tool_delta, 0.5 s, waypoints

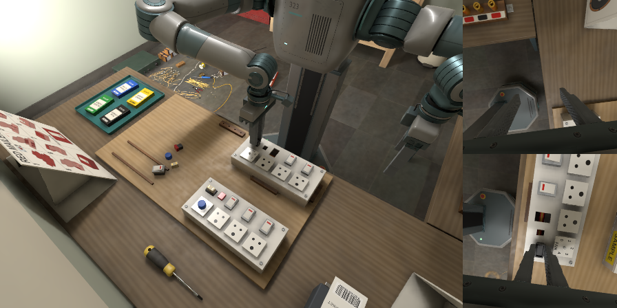R 65 639 563, 0 100 0, -60 0 -80, 20. L 431 560 410, 0 100 0, -60 0 -80, 90. Base. Camera 727, -2 79 62, 100 3 0

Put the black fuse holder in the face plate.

R500499529500500500480 L500500500 B500500500
